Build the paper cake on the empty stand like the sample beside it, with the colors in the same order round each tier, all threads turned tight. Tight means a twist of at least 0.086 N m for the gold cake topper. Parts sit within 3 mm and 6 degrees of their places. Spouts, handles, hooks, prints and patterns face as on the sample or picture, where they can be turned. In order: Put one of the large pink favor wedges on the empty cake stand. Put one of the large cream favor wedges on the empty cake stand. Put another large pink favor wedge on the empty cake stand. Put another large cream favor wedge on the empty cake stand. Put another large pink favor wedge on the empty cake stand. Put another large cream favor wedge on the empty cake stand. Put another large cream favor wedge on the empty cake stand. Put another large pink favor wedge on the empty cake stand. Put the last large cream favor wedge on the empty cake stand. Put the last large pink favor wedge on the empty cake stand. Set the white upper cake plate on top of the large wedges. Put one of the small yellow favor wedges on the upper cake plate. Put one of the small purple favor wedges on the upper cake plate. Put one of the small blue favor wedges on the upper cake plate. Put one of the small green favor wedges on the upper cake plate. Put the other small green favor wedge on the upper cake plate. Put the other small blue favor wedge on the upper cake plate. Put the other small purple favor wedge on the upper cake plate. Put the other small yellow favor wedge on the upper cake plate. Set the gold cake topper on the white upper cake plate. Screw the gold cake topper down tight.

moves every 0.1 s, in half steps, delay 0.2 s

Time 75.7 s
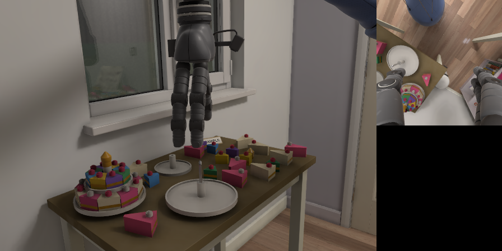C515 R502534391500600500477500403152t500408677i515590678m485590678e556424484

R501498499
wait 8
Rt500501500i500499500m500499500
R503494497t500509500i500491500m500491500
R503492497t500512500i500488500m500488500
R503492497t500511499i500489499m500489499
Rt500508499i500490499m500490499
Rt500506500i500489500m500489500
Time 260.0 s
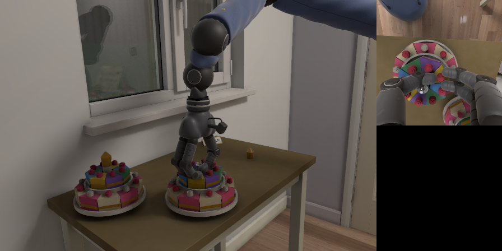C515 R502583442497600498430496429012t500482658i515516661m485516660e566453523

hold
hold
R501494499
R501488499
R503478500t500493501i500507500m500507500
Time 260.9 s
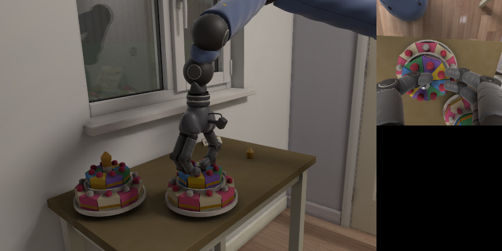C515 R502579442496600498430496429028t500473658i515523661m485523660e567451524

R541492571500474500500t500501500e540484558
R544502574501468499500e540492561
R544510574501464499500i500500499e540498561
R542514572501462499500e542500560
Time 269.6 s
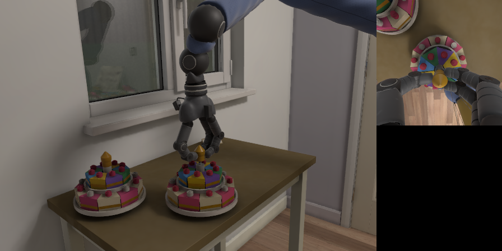C515 R504575451502600502574497567019t500477658i515519660m485518660e570447524

hold
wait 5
R501500499
R501502499
R503502497
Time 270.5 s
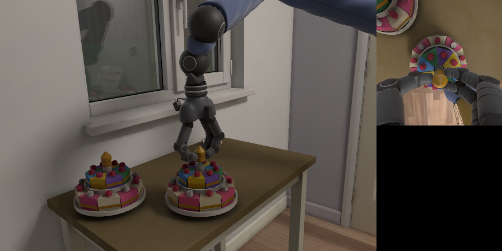C515 R504575451502600503574496567019t500477658i515519660m485518660e570447524

R502504496
R500504497
R501502499
hold
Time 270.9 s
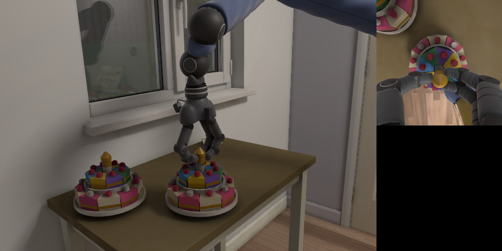C515 R504577451502600503574496567019t500477658i515519660m485518660e569448524

hold
hold
R500500497t500509496i500492497m500492496
Rt500510496m500491496
R503502497i500491496
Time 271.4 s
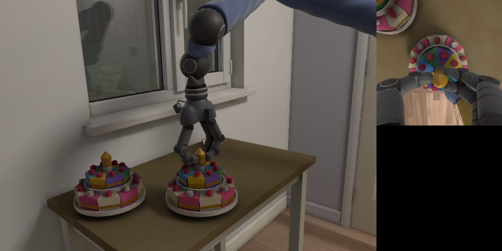C515 R504577451502600503574496567019t500477658i515519660m485518660e569448524

R501500499500504500500
R501500499500526500500
R501500499500552500500
R501500499500576500500
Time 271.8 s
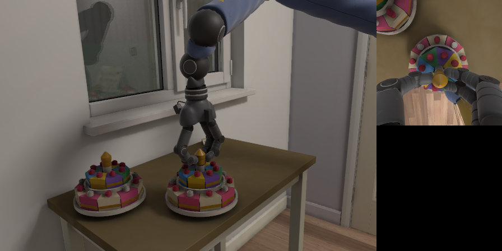C515 R504577451502600503579497562018t500477658i515519660m485518660e569449525

R501500499500592500500e494532517
R501500499500600500500
R501498499500600500500
R501498499500600500500
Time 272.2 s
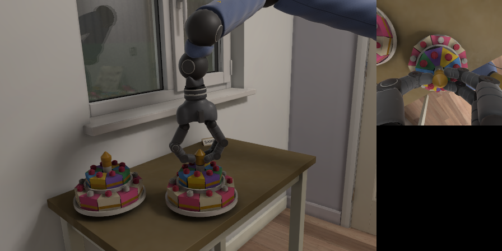C515 R504577451503600501600497503018t500477658i515518660m485518660e568455529

R501498499500600500500e496536520
R501498499500600500500
R501498499500600500500
R501498499500600500500
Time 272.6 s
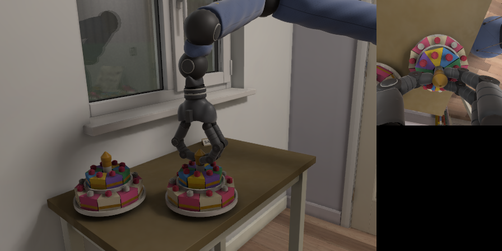C515 R504577452503600498576497435018t500477658i515518660m485518660e568462533

R501498499500598500500e499530517
R501498499500596500500
R501498499500594500500
R501498499500596500500e501528516
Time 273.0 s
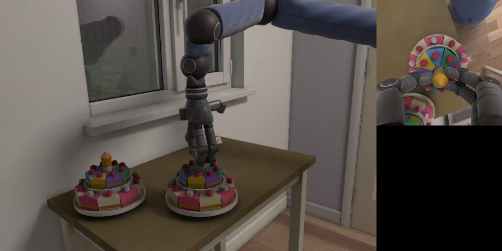C515 R504577452501600497523497403018t500477658i515518660m485518660e568467537

R503498497500596500500
R503498497500594500500
R503498497500592500500e501510507
R503498497500590500500e503484497
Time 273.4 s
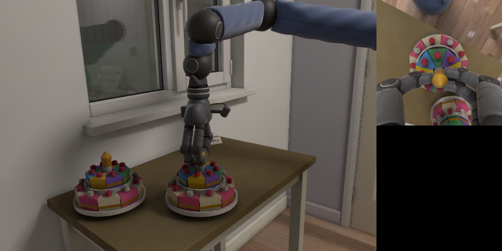C515 R504578452499600497454497411018t500477658i515518660m485518660e568472539

R503498497500590500500e500488494
R502498496499592501500
R500498497499588501500e499502499
R502498496500576500500e502462485
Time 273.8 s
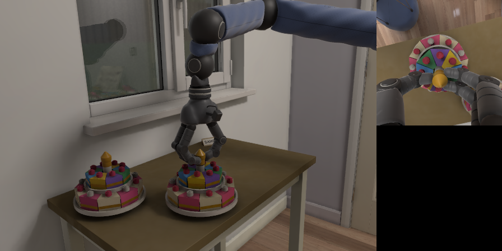C515 R504578452497600498409497459018t500477658i515518660m485518660e568472539

R502498496500556500500t500506498i500495499m500495498e505442479
Rt500501500i500499500m500499500e505458485
R503498497500502500500t500499500i500501500m500501500e505472490
R503498497500492500500t500497500i500503500m500503500e503478492
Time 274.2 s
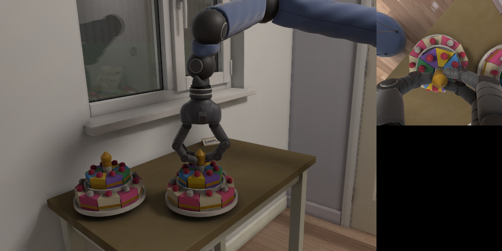C515 R504577452496600499400496507019t500477659i515519660m485518660e568466537

R504498496500480500500t500496500i500504500m500504500e503480492
R504498496500458500500t500496500
R504498499500436500500t500499499m500503499
R501498501500418500500i500501499e506482497
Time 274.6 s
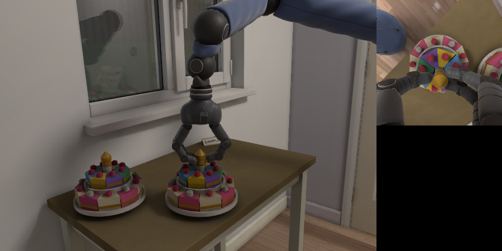C515 R504578451497600499400497496026t500473659i515522661m485522660e569459535

R501498501500408500500t500501500
R501496499500410500500i500502499m500502500
R500496500500412500500i500502500
R500498500500412500500
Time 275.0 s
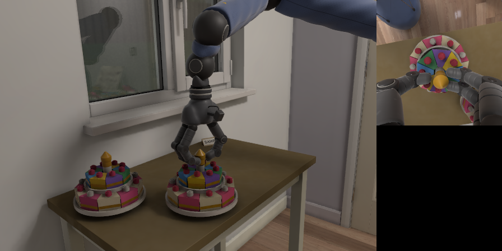C515 R505578452498600497420496440028t500473658i515523660m485524660e571455534

R500498500500408500500
R499496499500404500500
R499496499500402500500e500474476
R500498497501402501500
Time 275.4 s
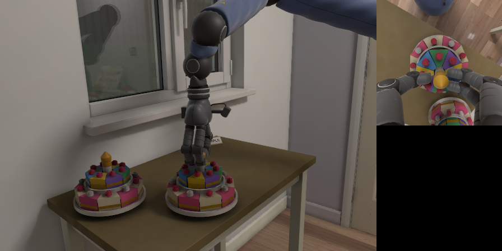C515 R504578452500600496475496403030t500473658i515525660m485525660e571452532

R500498497501402501500
R499498499500400500500e498470466
R499498496500398500500
R499496496500398500500e500466459
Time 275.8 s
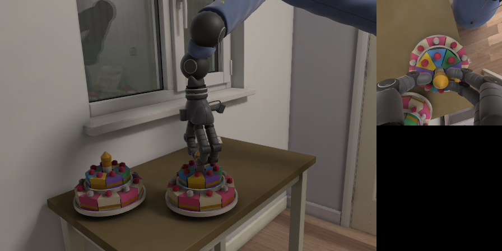C515 R504578452502600497545496411030t500473658i515525660m485525660e572446527

R500498497500398500500
R500496497500400500500e502466455
R502498496500398500500
R500498494500394500500
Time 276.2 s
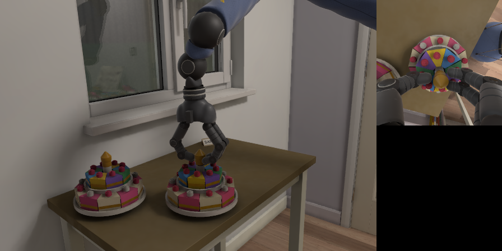C515 R503578452504600500597496475030t500473658i515525660m485525660e572436516

R502498496500392500500e505464449
R502498496500394500500
R503496494500394500500
R504498496500394500500e509468454
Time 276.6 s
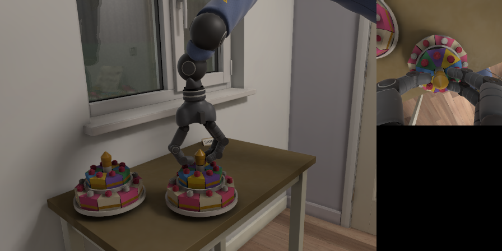C515 R503578451503600503586496551030t500473658i515525660m485525660e574427505

R503498497499394501500
R504498496500394500500
R503496497500398500500e512472457
R506498497500402500500
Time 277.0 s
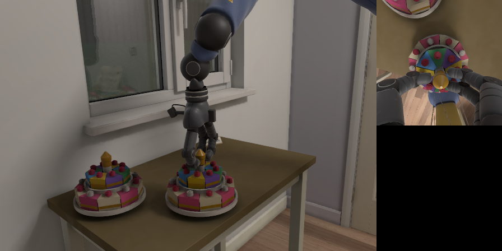C515 R503578451500600504525496597030t500473658i515525660m485525660e577420496

R506498497500404500500e506490486
R504498499500404500500e501502507
R501496501500412500500e496512528
R503496500500424500500t500501500e491524549
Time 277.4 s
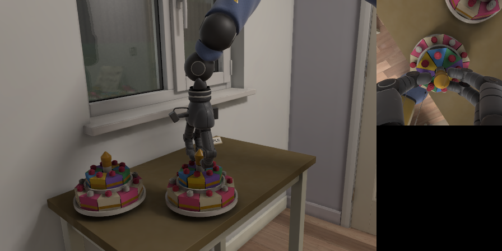C515 R504578451498600503455496589030t500473658i515525660m485525660e579416491

R503498497499448499500t500506500i500495500m500495500e488530552
R503498497500476500500e489526538
R502498496500492500500i500495500
Rt500498500i500499500m500495500
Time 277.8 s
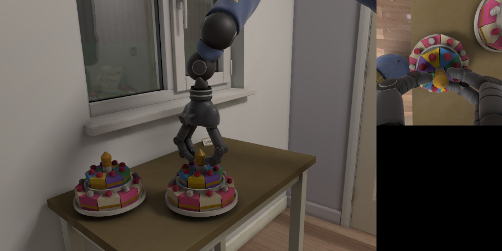C515 R504578451497600502424496565022t500477659i515522660m485522660e578420500

Rt500498500m500499500
Rt500503498i500497499m500497499
Rt500508496i500493497m500495497
Rt500509495i500492496m500493496
R502496496500506500500t500504498i500495498m500496498e494512508
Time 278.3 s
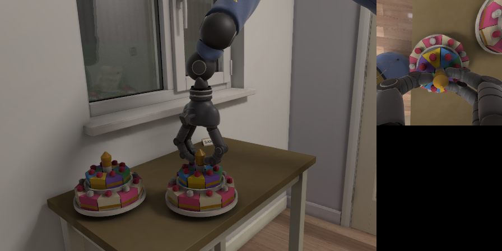C515 R504578451497600502423497564021t500477658i515521660m485520660e578420501

R502496496500528500500t500505498i500494498m500494498e488526525
R500494497501554501500t500506498
R499494496501582501500t500507497i500493497m500493497
R499496496501598501500t500508496i500492496m500492497
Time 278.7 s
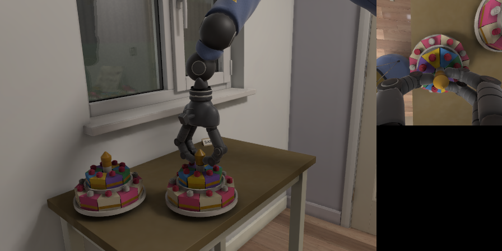C515 R504578451497600502429497570018t500479657i515520660m485520659e577422503

R499496496500606500500
R499496496500608500500t500509496i500491496
R497496497500608500500e484540523
R497496497501606501500
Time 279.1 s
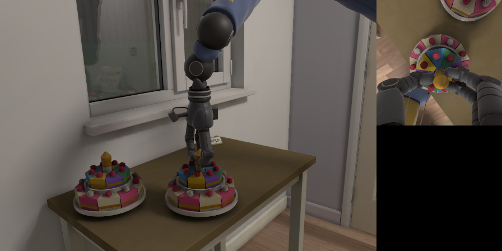C515 R504578451499600503488497599017t500480657i515519660m485519660e574429510

R499494499503606500500
R499496499500606500500
R499496499500606500500e487544531
R500494500500604500500
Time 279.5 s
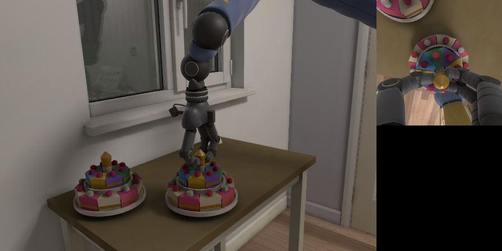C515 R503578451502600503562496578016t500480658i515519660m485519660e571437516

R500496500501602499500
R500496500500602500500e492540527
R501496499500602500500
R501494499500602500500
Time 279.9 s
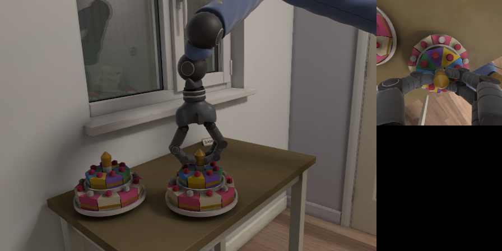C515 R503578451504600501600496504016t500480658i515519660m485519660e569448524

R501496499500600500500
R501496499501600499500e498536524
R501494499501598499500
R503494497500598500500
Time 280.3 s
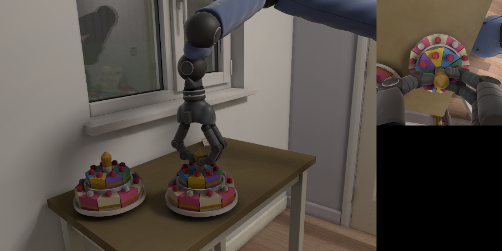C515 R503579452503600498576496435016t500480658i515519660m485518660e569456531

R503496497500598500500e499534523
R503496497500598500500
R503494497500596500500
R503496497500596500500e498530515
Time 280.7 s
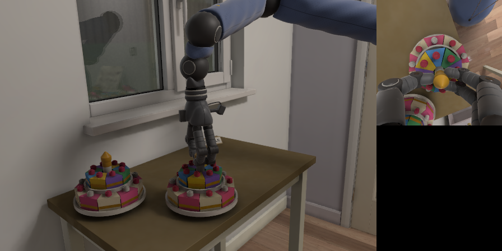C515 R504579452502600496522496403016t500480658i515519660m485518660e569461535

R503494494500598500500
R503494494500598500500e497524508
R502494496500598500500
R502494496500598500500
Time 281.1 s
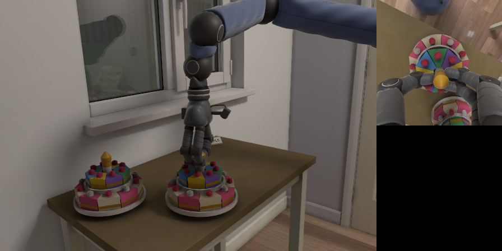C515 R504579452499600496453496412016t500480658i515519660m485518660e569467539

R503494494500590500500e497498494
R500494494500578500500e502454479
R500494494500554500500t500504498i500496498m500496498e504442475
Rt500501500i500500501m500500501e505458482
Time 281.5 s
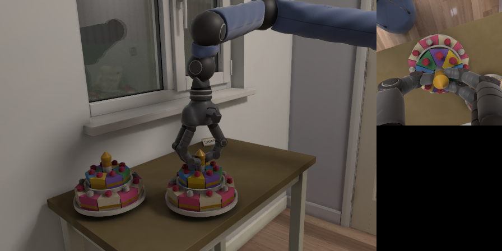C515 R504579452497600498405496470016t500480658i515519660m485518660e569467538

R502496496500500500500t500499500i500502500m500502500e503470486
R502496496500492500500t500498500i500503500m500503500e503476489
R502496496500478500500t500497499i500504499m500504499e502480490
R500496497500456500500t500496499i500504499m500504499
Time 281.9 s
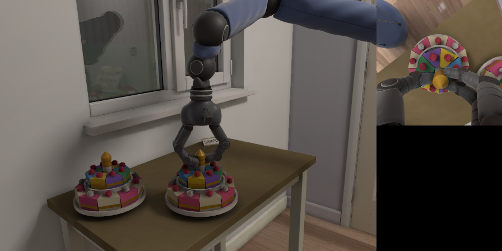C515 R504579452496600498401496486019t500478658i515520661m485519661e570460535

R501496499500432500500i500503500e501500501
R501498501500416500500
R501498501500406500500t500500501m500502500
R500496500501402501500m500501500e502478487
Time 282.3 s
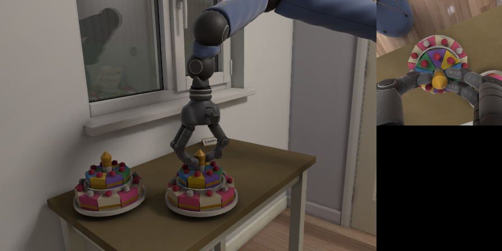C515 R504578451497600497414496450028t500474657i515524660m485524660e570457534

R501496499501402501500
R501498499500402500500e502470479
R499498499500402500500
R499496499500402500500
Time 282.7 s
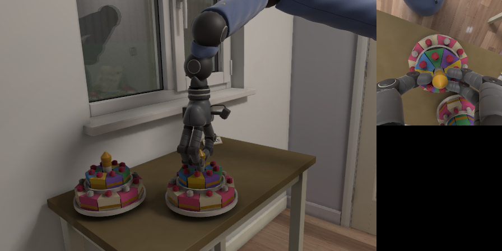C515 R504578452499600496468496405028t500474658i515524660m485525660e571451531

R500496500500404500500e498474472
R499498499500402500500
R499498496500400500500e499468460
R499496496501398501500
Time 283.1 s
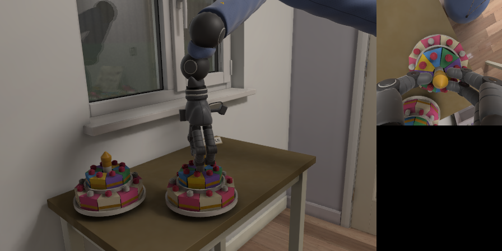C515 R504578452502600496530496405028t500474658i515524660m485525660e572446527

R500496497501398501500
R500496497500398500500e502464455
R500498497500398500500
R500496494500396500500
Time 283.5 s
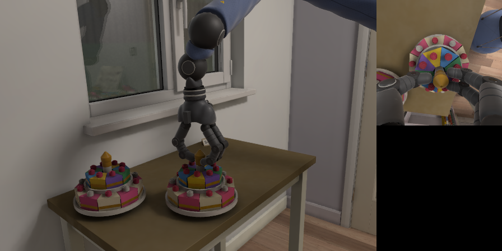C515 R503578452503600499587496450028t500474658i515524660m485525660e572438519

R503498494500394500500e503466451
R502496496500394500500
R502496496500394500500
R504498496500392500500e509468451
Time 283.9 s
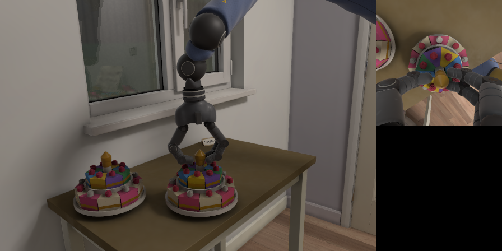C515 R503578451504600501597496525028t500474658i515524660m485525660e573429508

R504498496500392500500
R504496496500394500500
R503496497499396501500e512472457
R504498499499398501500e511480468
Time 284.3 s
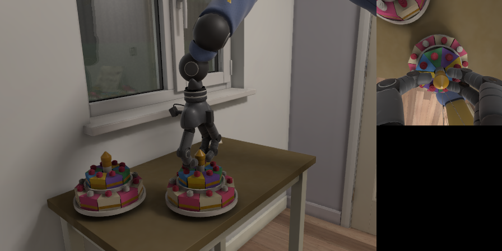C515 R503578451501600504541496591028t500474658i515524660m485525660e576420495

R506498497500400500500e505492487
R504498499500402500500e500502506
R503496500500404500500e500502511
R503496500500406500500e498506515
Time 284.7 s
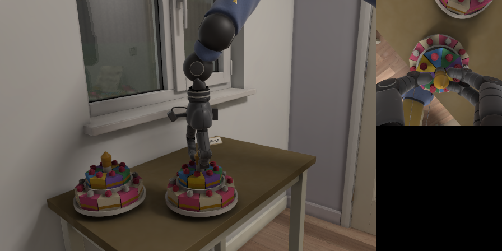C515 R504578451498600503468496595028t500474658i515524660m485525660e579416491

R503496497500414500500e493516534
R503498497500430500500t500504500i500497500m500497500e488530552
R501498499500456500500t500505500i500495500m500495500e488532549
R501500499500480500500i500495500
